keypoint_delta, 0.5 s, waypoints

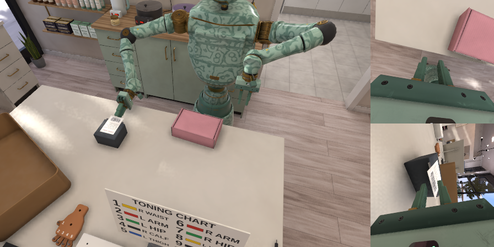R -363 859 803, -29 25 -92, -7 -97 -24, 26. L 279 755 793, -8 97 -24, -96 0 29, 26. Base. Camera 938, -1 76 65, 100 1 0

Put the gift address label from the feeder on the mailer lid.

R496500486497475494501525506 L500500500 B500500500
